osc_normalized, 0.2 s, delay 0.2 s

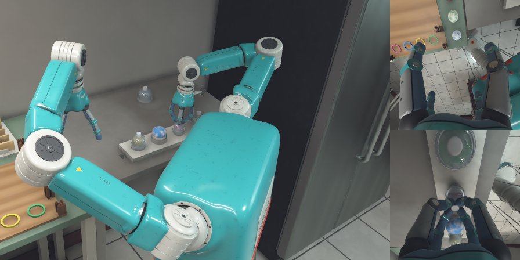R 281 -421 74, 5 4 -100, -21 98 3, 9, tips 0 -10 122, 10 0 122, 0 12 122, -12 0 123. L 412 76 300, 0 0 -100, 0 -100 0, 126, tips 0 73 123, 73 0 123, 0 -73 123, -73 0 123. Base. Camera -163 941 1023, 22 -79 -57, -94 -33 10

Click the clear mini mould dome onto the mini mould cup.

[-0.003, 0.001, 0.019, 0.000, 0.000, 0.000, 1.00, 0.000, 0.000, 0.000, 0.000, 0.000, 0.000, 0.000, 0.000, 0.000, 0.000, 0.000, 0.000, 0.000, 0.000, 0.000, 0.000, 0.000, 0.000, -1.00, 0.000, 0.000, 0.000, 0.000, 0.000, 0.000, 0.000, 0.000, 0.000, 0.000, 0.000, 0.000, 0.000, 0.000, 0.000]
